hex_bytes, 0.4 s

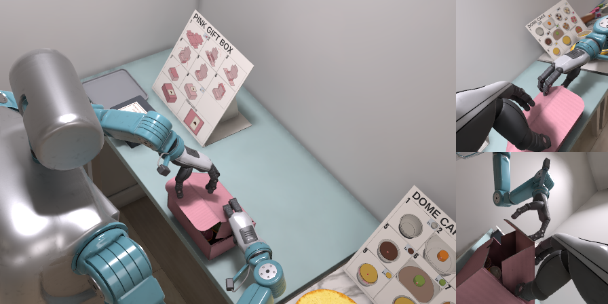R 150 1213 855, -15 70 70, -33 -70 63, 50, tips 15 14 125, 21 79 125, 4 79 125. L 52 1155 898, 4 98 -19, -94 -3 -35, 62, tips 15 -8 125, 21 -85 125, 4 -85 125. Base. Camera 1319, 9 74 67, 99 -11 0

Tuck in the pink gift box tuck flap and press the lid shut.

6138C484098C8987D07D080080080080F8038018008008008537D28E37F77F17BD591800800800800800800800800800800800800
